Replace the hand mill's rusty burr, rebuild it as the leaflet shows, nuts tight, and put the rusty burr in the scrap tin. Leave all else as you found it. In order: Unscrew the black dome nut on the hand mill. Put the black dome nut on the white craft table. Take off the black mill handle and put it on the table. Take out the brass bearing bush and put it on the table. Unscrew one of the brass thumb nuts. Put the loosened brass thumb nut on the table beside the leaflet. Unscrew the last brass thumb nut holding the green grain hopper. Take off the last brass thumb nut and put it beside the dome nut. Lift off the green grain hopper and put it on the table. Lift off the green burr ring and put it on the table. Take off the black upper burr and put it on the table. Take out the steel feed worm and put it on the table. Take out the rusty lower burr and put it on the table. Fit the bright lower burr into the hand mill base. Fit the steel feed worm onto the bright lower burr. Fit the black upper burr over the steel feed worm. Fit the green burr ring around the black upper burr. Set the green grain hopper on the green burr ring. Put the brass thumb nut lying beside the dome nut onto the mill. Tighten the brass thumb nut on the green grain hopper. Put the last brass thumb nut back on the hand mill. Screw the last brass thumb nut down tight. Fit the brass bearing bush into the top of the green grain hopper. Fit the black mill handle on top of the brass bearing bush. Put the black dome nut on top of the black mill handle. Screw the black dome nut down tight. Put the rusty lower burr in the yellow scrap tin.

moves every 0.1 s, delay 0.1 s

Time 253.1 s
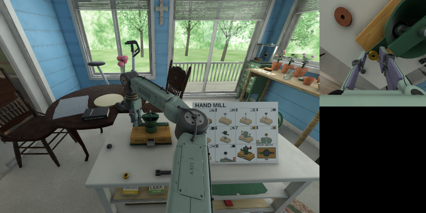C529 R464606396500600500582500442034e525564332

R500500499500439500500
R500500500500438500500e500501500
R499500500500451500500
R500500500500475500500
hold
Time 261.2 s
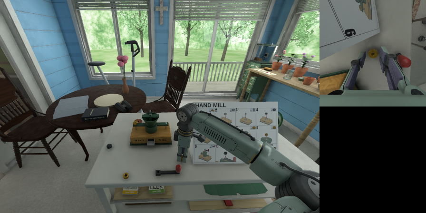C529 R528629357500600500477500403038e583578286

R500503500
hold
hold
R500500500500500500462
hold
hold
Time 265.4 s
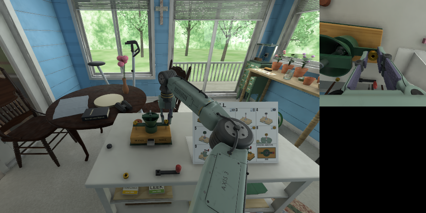C529 R509604397500600500599500514023e551565320

R501501500500524500500e500495499
R501501500500548500500
R501501500500560500500
R500501501500562500500e499496500
R500501501500562500500
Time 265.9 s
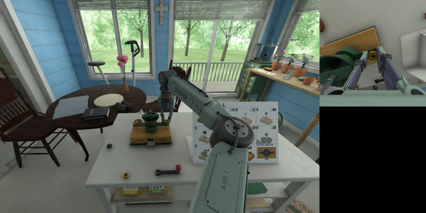C529 R509604397500600500592500461023e551564320

R500501500500562500500e500494499
R501501500500562500500
R501501500500561500500e499494500
R500501500500562500500
R500501501500561500500e499493498
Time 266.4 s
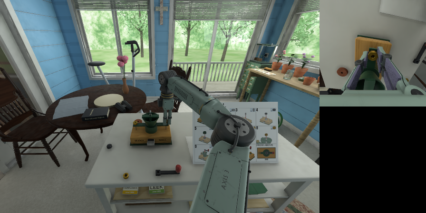C529 R509605397500600500508500400023e551561319

R500501501500562500500
R501501501500562500500e499493499
R501501501500562500500
R500501501500562500500e499492498
R500501501500562500500
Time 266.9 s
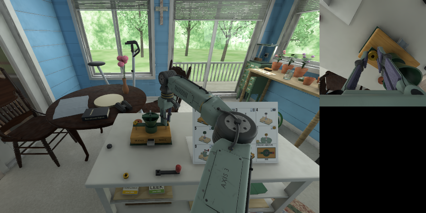C529 R509605397500600500416500446023e551558319

R500501501500562500500e499492497
R501501501500563499500
R501501501500563499500e498491497
R501501501500562500500
R501501501500562500500e498490497
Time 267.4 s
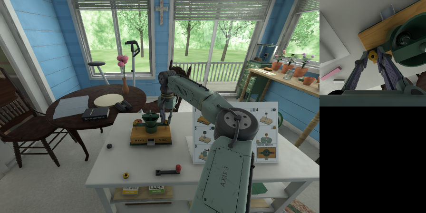C529 R509605397500600500414500550023e550554318

R501501501500563499500
R501501500500561499500
R501501500500561499500e500500500
R501501500500558499500
R501501500500539500500
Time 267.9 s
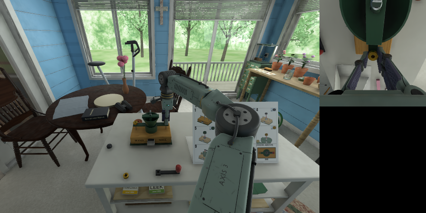C529 R509605397500600500504500600023e549551317

hold
R501501500
R501501500500500499500
hold
hold
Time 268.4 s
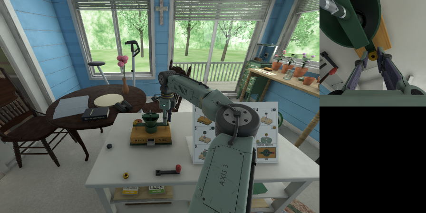C529 R509605397500600500537500593023e549551317

R501501500500500500511
hold
hold
hold
R500500500500496500500
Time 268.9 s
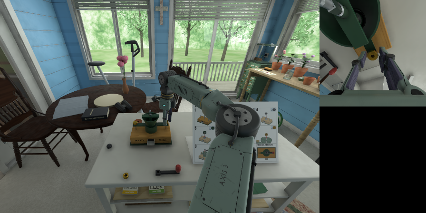C529 R509605397500600500538500593034e549551317

R500500500500475500500
R500500500500453500500e501505502
R500500500500441500500
R500500500500439500500e501506502
R501500500500439500500
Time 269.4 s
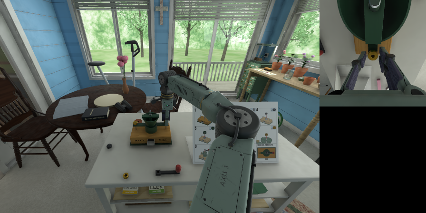C529 R509605397500600500484500599034e550553317

R500499500500437500500
R500500501500438500500e501508502
R500500501500438499500
R500500501500439499500e500505501
R500500500500437500500
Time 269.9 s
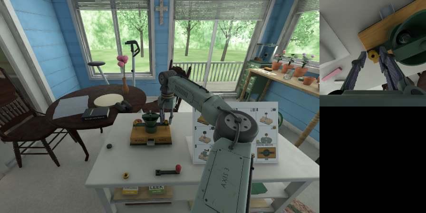C529 R509605397500600500406500533034e551558318

R500500500500438500500e500507503
R500500500500439500500e500505502
R499500501500438500500
R500500501500438500500e499504502
R499500500500438500500
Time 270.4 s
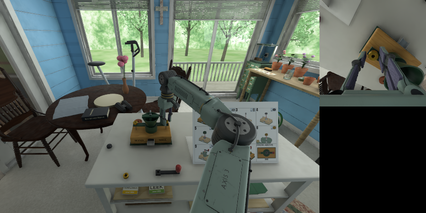C529 R509605398500600500428500431034e551561319

R500500500500439500500e500503501
R499500500500439500500
R500500500500437500500e500503501
R499501499500438500500
R500500499500440500500e500503501
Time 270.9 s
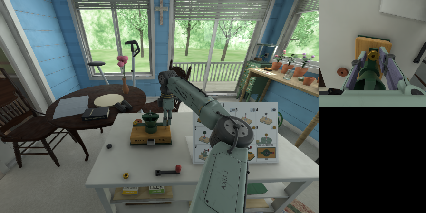C529 R509605398500600500529500404034e551563320

R500500500500438500500
R500499500500439500500e500502500
R499500500500438500500
R500500500500442500500e500502500
R500501500500463500500
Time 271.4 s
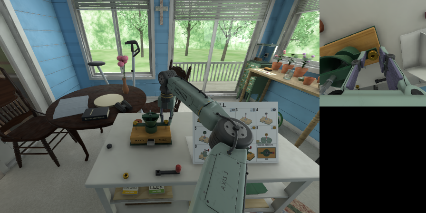C529 R509605397500600500598500481034e551565321

hold
hold
hold
R500500500500500500465
hold
hold
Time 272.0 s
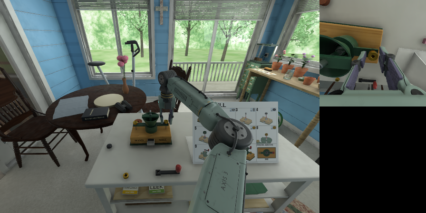C529 R509605397500600500599500514034e551566321

hold
hold
hold
hold
hold
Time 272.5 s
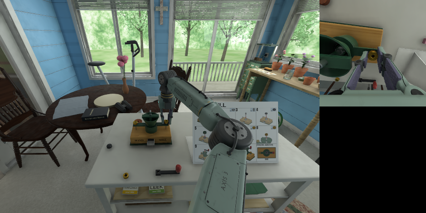C529 R509605397500600500599500514024e551566321

R500499500500513500500
R500499500500536500500e501497498
R500499501500554500500
R500499501500561500500e500494498
R500499501500563499500
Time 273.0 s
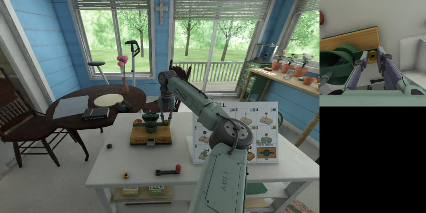C529 R509605397500600500596500472023e551565320

R500499501500561499500
R501499501500561500500e500496499
R501499501500561500500
R501499501500561499500e500494497
R501499501500562499500
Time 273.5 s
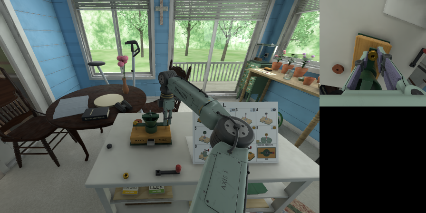C529 R509605397500600500519500402023e551563320

R501499500500563500500e500493498
R501499500501563500500
R501499500500562500500e500493498
R501499500500563500500
R501499500500562499500e499492498
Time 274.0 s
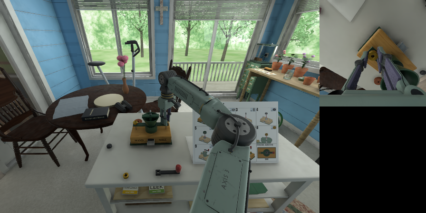C529 R509605397500600500422500438023e551561319

R501499500500561499500
R501499500500563500500e499492498
R501499500500562500500
R500499500500561499500e498491498
R500499500500562499500
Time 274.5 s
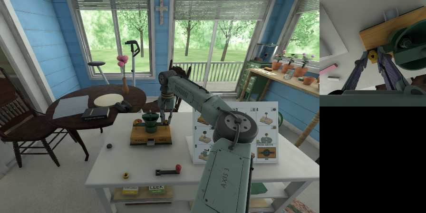C529 R509605397500600500409500540023e551557318

R500499500500562500500e498490498
R500499500500563500500
R500499500500562499500e497489497
R500499500500561499500
R500499500500549499500
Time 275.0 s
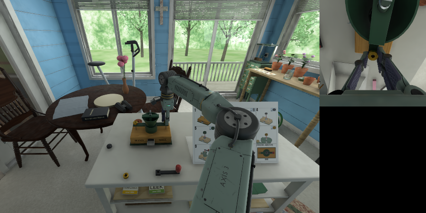C529 R509605397500600500494500600023e550553317

R500499500500526500500
R500499500500507500500
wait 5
R500498500
hold
hold
R500498500500500500510
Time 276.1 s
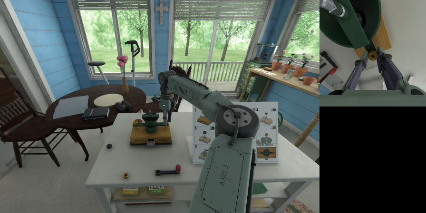C529 R509605397500600500537500593023e550552317

hold
hold
hold
hold
hold
R500500500500487500500e500499499
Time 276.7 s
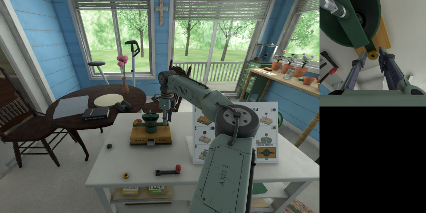C529 R509605397500600500537500593034e549552317

R500500500500464500500
R501500500500446500500e502506501
R501501500500440500500
R501501500500438500500e502508502
R500500500500437500500
